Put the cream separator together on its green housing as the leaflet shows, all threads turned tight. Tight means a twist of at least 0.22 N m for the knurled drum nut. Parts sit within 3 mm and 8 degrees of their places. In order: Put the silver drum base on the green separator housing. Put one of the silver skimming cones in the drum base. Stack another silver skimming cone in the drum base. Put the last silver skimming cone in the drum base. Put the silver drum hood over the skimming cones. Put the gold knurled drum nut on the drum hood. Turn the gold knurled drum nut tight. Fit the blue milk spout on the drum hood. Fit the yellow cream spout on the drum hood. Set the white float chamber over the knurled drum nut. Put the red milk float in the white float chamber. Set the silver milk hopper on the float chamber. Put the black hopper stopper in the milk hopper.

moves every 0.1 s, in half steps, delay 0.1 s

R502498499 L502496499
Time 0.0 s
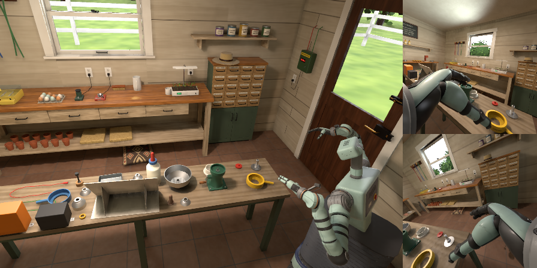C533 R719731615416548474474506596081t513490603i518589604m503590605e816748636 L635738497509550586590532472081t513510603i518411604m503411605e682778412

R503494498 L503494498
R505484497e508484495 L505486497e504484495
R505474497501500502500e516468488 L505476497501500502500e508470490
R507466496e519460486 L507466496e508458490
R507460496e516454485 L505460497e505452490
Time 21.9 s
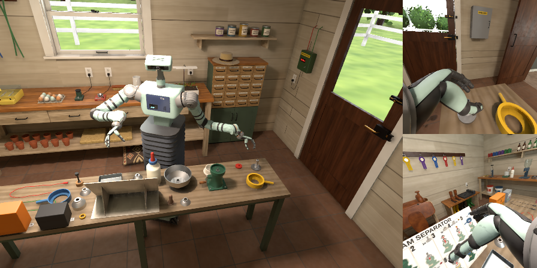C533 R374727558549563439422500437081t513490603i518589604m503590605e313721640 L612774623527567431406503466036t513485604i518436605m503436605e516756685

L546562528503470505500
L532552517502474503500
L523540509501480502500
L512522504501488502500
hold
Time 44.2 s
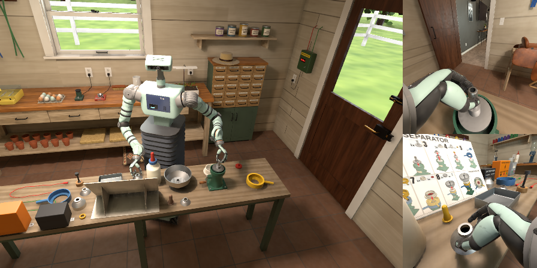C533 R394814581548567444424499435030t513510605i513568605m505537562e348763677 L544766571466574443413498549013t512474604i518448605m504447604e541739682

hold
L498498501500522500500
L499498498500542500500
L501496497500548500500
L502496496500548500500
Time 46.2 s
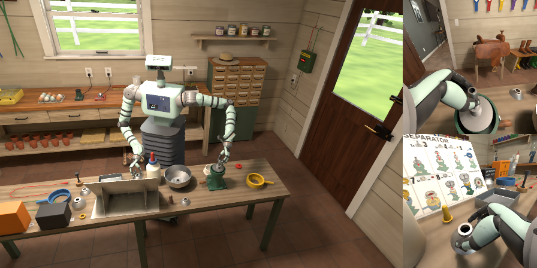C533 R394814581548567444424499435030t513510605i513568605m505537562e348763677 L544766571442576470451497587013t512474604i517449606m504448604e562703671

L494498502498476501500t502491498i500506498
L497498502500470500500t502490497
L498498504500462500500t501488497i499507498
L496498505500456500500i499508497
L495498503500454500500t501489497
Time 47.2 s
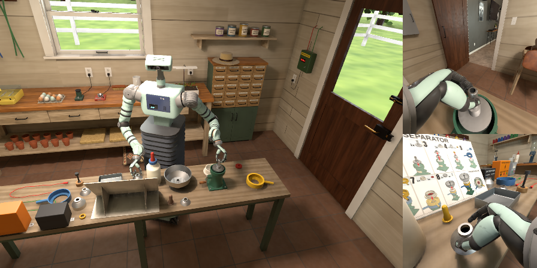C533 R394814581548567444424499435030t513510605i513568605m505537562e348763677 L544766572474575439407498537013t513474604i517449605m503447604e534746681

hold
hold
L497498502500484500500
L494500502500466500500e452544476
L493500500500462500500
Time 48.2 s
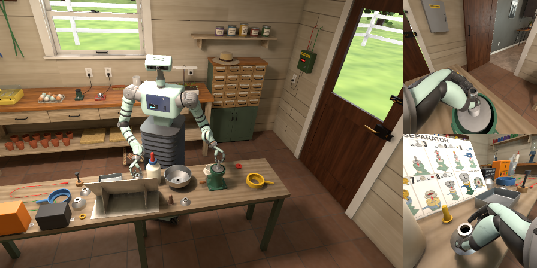C533 R394814581548567444424499435030t513510605i513568605m505537562e348763677 L543768572495575434400498505014t512475605i518449605m503448604e520758673

Lt502492498
hold
Lt501490497i500507498m500503499
L497502499502500499500t501488497
L496506498503500498500i500508497
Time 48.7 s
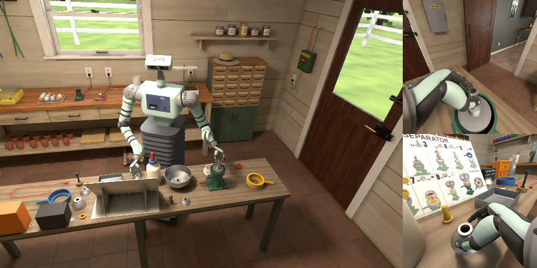C533 R394814581548567444424499435030t513510605i513568605m505537562e348763677 L543768572495575434400498505014t513474604i517449605m503447604e519758673

L497506499502500496500t502488496i500509497m501505498
L497504499502500496500t502489497m501505499
L497502499i499507498m500504499
L498500501t501489497
Lt501490497
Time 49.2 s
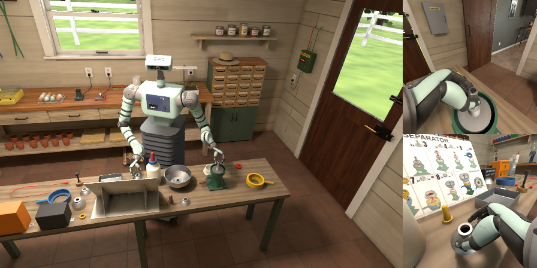C533 R394814581548567444424499434030t513510605i513568605m505537562e348763677 L543770571496576436400500505013t513474604i518449605m503448604e519759672

hold
Lt501491498i500506498m501503499
Lt501492498
Rt500503500i500497500 L500500500t501494498i500505498m500502499
Rt500509500i500492500 Lt500498500i500501500m500501500
Rt500512500i500488500 Lt499500500i499499500m499499500
Rt500502500i500498500 Lt500501500i499498500m500498500
Rt500507499i500493499m500500499 Lt500501500i500498500m500498500
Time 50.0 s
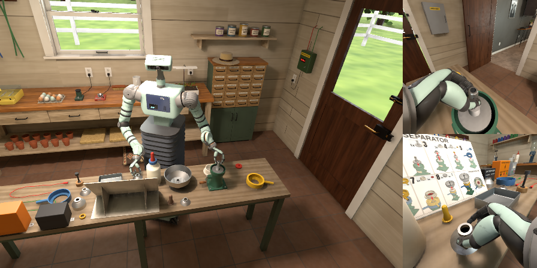C533 R394814581548567444424499434019t513517605i513561606m505537562e348763677 L543770571496576436400500505016t513476605i518448605m503447604e519759672

Rt501511497i501489497m500500497 Lt500502500i500497500m500497500
Rt501515496i501486496 Lt500505499i500493500m500494500
Rt501513497i502487497m500500497 Lt500510500i500488500m500489501
Rt501513497i502487497m500500497 Lt500512500i500487500m500488501
hold
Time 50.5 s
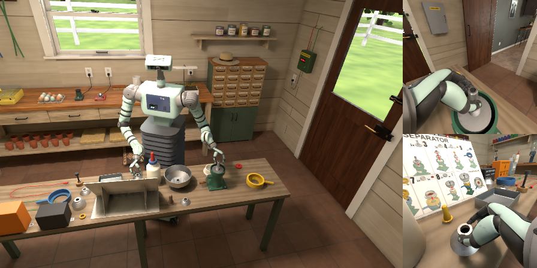C533 R394814581548567444424499434015t513520604i513558605m505537559e348763677 L543771571496576436400500505033t513483605i517438605m503438605e519759672

Rm500500497
hold
hold
Rm500500498
R500492500 L498490501
R500468500 L498458501e509500487
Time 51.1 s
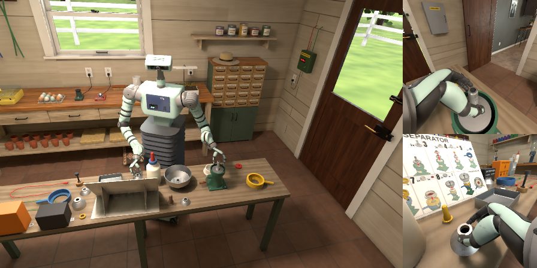C533 R394814581548567444424499434015t513520604i513558605m505537555e348763677 L543771571496576436400500505046t513490605i517431605m503432605e519759672

R498442501m500501498 L491430494500506500500e515500472
R498432501 L462448465500524500500e523496465
R498432501 L432482437498542501500
R500442500 L417512425498546501500
R500456500 L413532422498544501500
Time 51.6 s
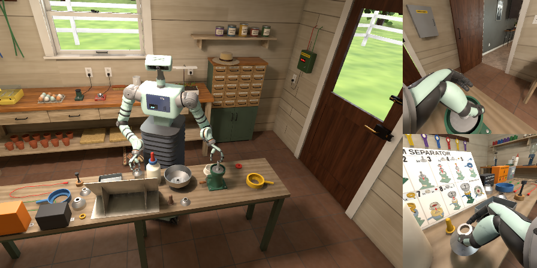C533 R394800581548567444424499435016t513520604i513558605m505538552e345762679 L535761564485576437403500522046t513490605i517431605m503432605e523758665

R499474498 L412542421498542501500e516496450
L413546422498540501500e514494444
L418554426498540501500e511492443
L420562430498542501500e510488441
R499498503 L430570438498542501500
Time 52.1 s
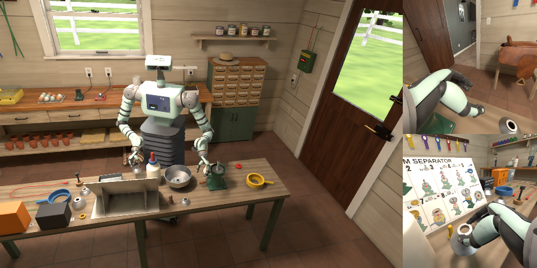C533 R394794581548567444424499435016t513520604i513558605m505538552e344762679 L511773542462576447418500558046t513490605i517431605m503432605e526757650

L441576447499540503500
L457576461499536503500
L470574474498532501500
L484564486498526501500
L494552494498518501500
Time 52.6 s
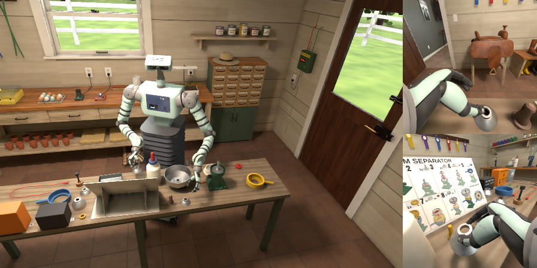C533 R394795581548567444424499435016t513520604i513558605m505538552e344762679 L495794529445575463444499583046t513490605i517431605m503432605e528753635

L500528500498510501500
L499506503
hold
hold
hold
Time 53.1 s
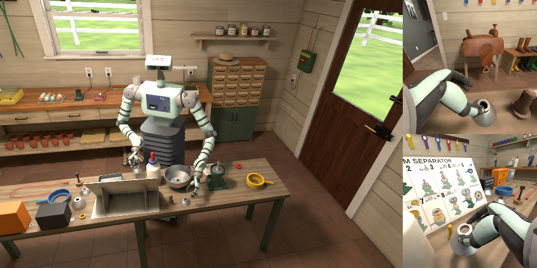C533 R394795581548567444424499435016t513520604i513558605m505538552e344762679 L494802528441574468451500587046t513490605i517431605m503432605e529751631

hold
L502498503
L500496504
hold
L499496503
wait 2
Li500499500
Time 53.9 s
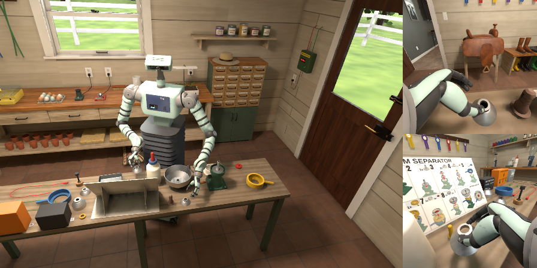C533 R394795581548567444424499435016t513520604i513558605m505538552e344762679 L495802529441574468451500587046t513490605i517431605m503432605e530751632

Lt500505501i499494501m500509496
Lt500512500i498487500m501522484
Lt500517499i496483499m502528469
Lt500515498i496487498m502521467
Lt500510498i498492498m501510477
hold
